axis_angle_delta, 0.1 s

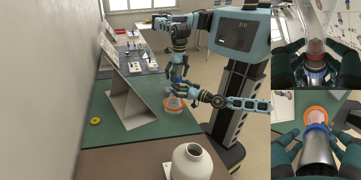R 420 -57 226, 0 0 -100, -99 -12 0, 65, tips 18 -41 131, 19 41 131, -19 41 132, -19 -40 131. L 420 -54 162, 34 -94 0, 94 34 0, 33, tips 19 24 131, 19 -26 131, -19 -26 131, -19 25 131. Base. Camera 931 478 613, -38 -75 -54, -88 48 -6

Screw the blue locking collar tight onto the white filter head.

right position: 0.0 0.0 0.0; rotation: -0.18 -0.41 -0.89 0.1; gripper: 5.1; thumb: 0.0 1.2 0.0; index: 0.0 -1.1 0.0; middle: 0.0 -1.1 0.0; ring: 0.0 1.1 0.0
left position: 0.0 0.0 0.1; gripper: 1.9; thumb: 0.0 -1.5 -0.5; index: -0.1 2.6 -1.0; middle: 0.0 2.3 -0.7; ring: -0.1 -2.3 -0.8
base: 0.0 0.0 0.0
